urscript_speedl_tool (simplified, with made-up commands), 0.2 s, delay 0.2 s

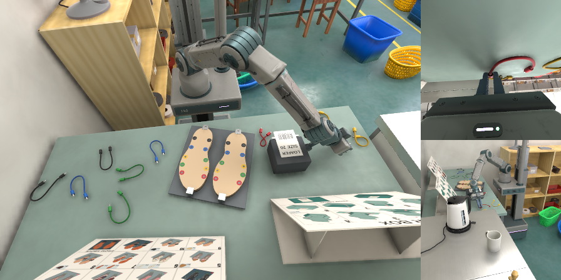R 470 695 434, 73 66 17, -22 0 98, 10. Camera 1516, -6 82 57, 100 8 0

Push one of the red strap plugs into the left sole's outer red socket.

speedl(in_tool([-0.115, 0.084, -0.100, -0.04, 0.04, -0.02]), a=5)
rq_move(255)
